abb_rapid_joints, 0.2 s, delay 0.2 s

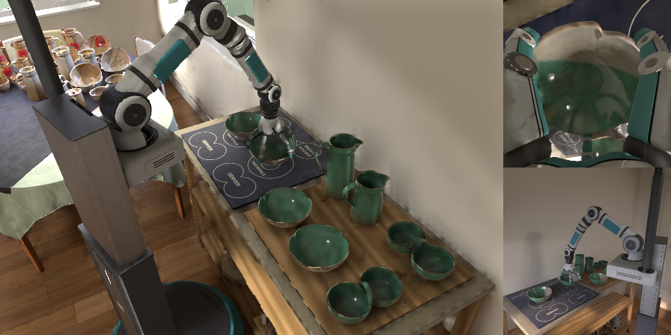R joints 4 53 98 -1 29 -96, 600 -35 936, 0 -1 -100, -4 100 -1, 158, tips 0 -102 139, 96 -31 139, 58 79 141, -56 79 141, -95 -32 140. Torso joints 871. Base. Camera -354 -1027 1900, 51 60 -61, 73 -68 -6
MoveAbsJ [3.7,52.7,97.6,-0.6,29.4,-95.7], vmax, fine, tool0;
g_MoveTo 158.1;
Set_thumb [0.0,-101.8,138.9];
Set_index [96.4,-31.0,139.5];
Set_middle [57.6,78.7,140.9];
Set_ring [-56.3,78.8,141.0];
Set_little [-94.6,-31.5,140.0];
Set_torso [871.3];
Set_base [0.0,0.0,0.0];

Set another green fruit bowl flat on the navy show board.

MoveAbsJ [1.1,59.1,91.6,-0.3,28.7,-93.4], vmax, fine, tool0;
Set_thumb [0.5,-70.1,148.3];
Set_index [43.4,-18.0,149.5];
Set_middle [31.6,38.7,149.9];
Set_ring [-33.3,39.8,150.0];
Set_little [-45.7,-14.7,150.5];
Set_base [-0.1,-0.1,0.0];
